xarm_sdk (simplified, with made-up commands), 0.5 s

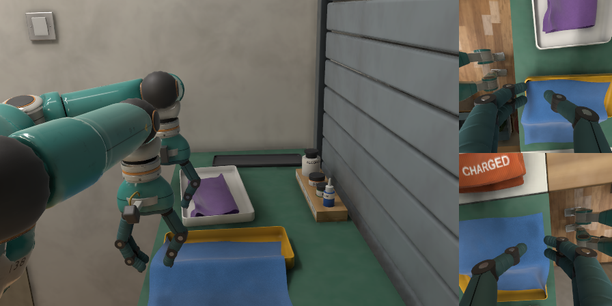R 416 -166 86, 5 0 -100, -99 13 -5, 26, tips 0 -22 146, 12 21 147, -12 21 147. L 442 28 101, 5 1 -100, 99 -11 5, 26, tips 0 22 146, 12 -21 147, -12 -21 146. Base. Camera 497 -819 477, 7 95 -31, 100 -8 -3
right.set_servo_cartesian([415.8, -165.8, 86.2, -177.4, 0.1, -97.6])
right.set_gripper_position(178)
right.move_thumb(0.0, -22.3, 145.6)
right.move_index(11.5, 21.2, 146.6)
right.move_middle(-11.5, 21.3, 146.9)
left.set_servo_cartesian([442.2, 28.0, 100.7, 177.4, -1.0, 83.7])
left.set_gripper_position(175)
left.move_thumb(0.0, 22.0, 145.6)
left.move_index(11.5, -21.5, 147.1)
left.move_middle(-11.5, -20.6, 146.4)
base.move(0.0, 0.0, 0.0)

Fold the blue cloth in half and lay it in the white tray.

right.set_servo_cartesian([411.8, -192.1, 76.9, -180.0, -0.1, -98.0])
right.set_gripper_position(181)
right.move_thumb(0.0, -21.9, 145.6)
right.move_middle(-11.5, 21.5, 147.2)
left.set_servo_cartesian([440.1, 1.6, 91.7, 180.0, -0.4, 82.9])
left.move_thumb(0.0, 22.1, 145.6)
left.move_index(11.5, -21.9, 147.3)
left.move_middle(-11.5, -20.7, 146.3)
base.move(0.1, 0.1, 0.0)
